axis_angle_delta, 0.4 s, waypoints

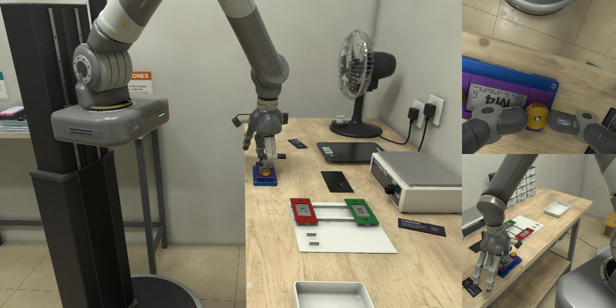R 445 207 34, -6 9 -99, -53 84 11, 17, tips 0 -23 157, 30 105 172, 0 18 159, -30 105 171. Camera 705 -758 459, -33 87 -38, 94 35 -1

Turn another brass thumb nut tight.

position: 0.1 0.0 -0.1; rotation: -0.01 0.01 -1.00 38.4; gripper: 0.3; thumb: 0.0 1.2 -0.6; index: 0.0 -0.8 0.4; middle: 0.0 -1.8 -0.9; ring: 0.0 -1.0 0.5
